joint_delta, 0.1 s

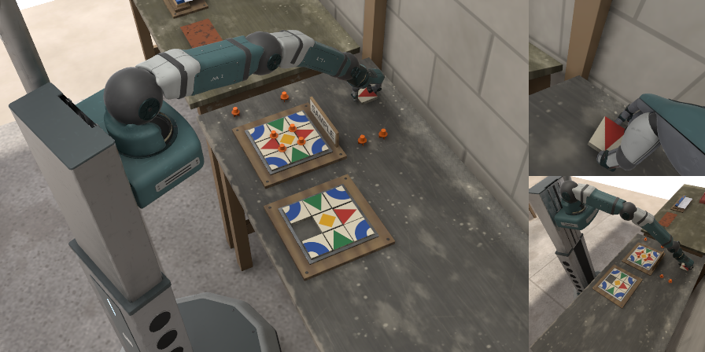R joints -1 98 34 9 22, 805 34 14, 7 23 -97, 96 -30 0, 34, tips 15 12 124, 15 78 125, 6 44 71. Torso joints 846. Base. Camera -341 -928 1340, 40 53 -75, 74 -67 -7

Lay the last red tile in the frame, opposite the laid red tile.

R499506486513465485t500511499i501488499m500500498
